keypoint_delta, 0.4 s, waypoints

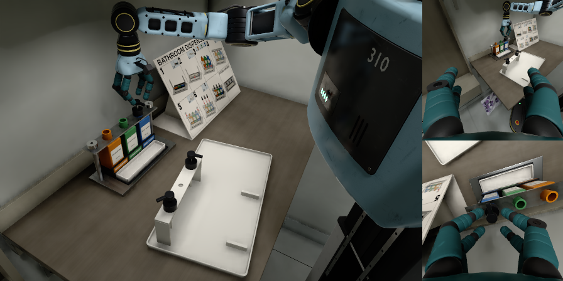R -201 442 746, 1 100 0, -68 1 -73, 28, tips 19 -22 131, 19 22 131, -19 22 131, -19 -22 131. L 8 269 38, -43 37 82, 90 8 44, 112, tips 19 66 131, 19 -66 131, -19 -66 131, -19 66 131. Base. Camera 1506, 3 63 78, 100 -5 0

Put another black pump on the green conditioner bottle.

R538481424515501487485501514t500499500i500501500m500501500r500499500 L500500500500500500500500500 B500500500
